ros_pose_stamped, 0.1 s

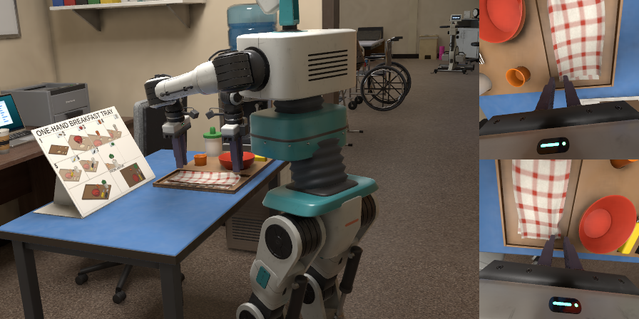R 383 -63 809, 4 -9 -100, 42 -90 10, 22. L 584 33 809, 4 -10 -99, -43 90 -11, 22. Base. Camera -967 1149 1331, 72 -65 -26, -68 -73 -4
right_pose: {position: {x: 0.3828, y: -0.0629, z: 0.8092}, orientation: {x: 0.975, y: 0.218, z: 0.012, w: 0.049}}
right_gripper: {position: 0.0222}
left_pose: {position: {x: 0.5839, y: 0.0334, z: 0.8094}, orientation: {x: -0.220, y: 0.974, z: -0.052, w: 0.011}}
left_gripper: {position: 0.0220}
base: {forward: 0.0000, left: 0.0000, turn_left: 0.000}

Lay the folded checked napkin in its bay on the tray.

right_pose: {position: {x: 0.3767, y: -0.0590, z: 0.8392}, orientation: {x: 0.975, y: 0.217, z: 0.010, w: 0.049}}
right_gripper: {position: 0.0292}
left_pose: {position: {x: 0.5788, y: 0.0376, z: 0.8404}, orientation: {x: -0.220, y: 0.974, z: -0.048, w: 0.010}}
left_gripper: {position: 0.0290}
base: {forward: 0.0000, left: 0.0001, turn_left: 0.000}
